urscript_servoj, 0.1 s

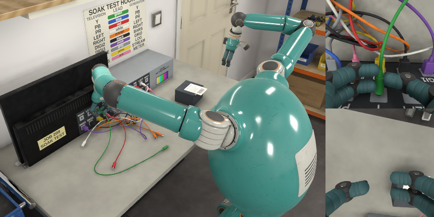R joints 100 118 -69 126 112 -87 -72, 344 -400 1052, 10 2 -99, -25 97 -1, 26, tips 0 -22 130, 12 21 131, -12 21 130. L joints 115 50 -103 66 108 -66 -55, 653 197 927, 17 -3 -98, 2 100 -2, 5, tips 0 12 128, 12 -9 130, -12 -11 129. Torso joints 443. Base. Camera -318 931 1785, 52 -63 -57, -77 -64 1
servoj([1.7507, 2.0666, -1.1964, 2.1945, 1.9504, -1.5199, -1.2515]) # right
rq_move(202) # right
set_thumb([0.000, -0.022, 0.130]) # right
set_index([0.012, 0.021, 0.131]) # right
set_middle([-0.012, 0.021, 0.130]) # right
servoj([2.0006, 0.8731, -1.8008, 1.1486, 1.8935, -1.1519, -0.9642]) # left
rq_move(245) # left
set_thumb([0.000, 0.012, 0.128]) # left
set_index([0.012, -0.009, 0.130]) # left
set_middle([-0.012, -0.011, 0.129]) # left
set_torso([0.443])
set_base([0.000, 0.000, 0.0000])

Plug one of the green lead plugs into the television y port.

servoj([1.7498, 2.0626, -1.1971, 2.1908, 1.9491, -1.5202, -1.2516]) # right
set_index([0.012, 0.021, 0.130]) # right
servoj([1.9826, 0.8127, -1.7823, 1.0174, 1.9384, -1.2263, -1.0406]) # left
rq_move(255) # left
set_thumb([0.000, 0.000, 0.121]) # left
set_index([0.012, 0.001, 0.124]) # left
set_middle([-0.012, -0.002, 0.124]) # left
set_base([0.000, 0.000, -0.0001])
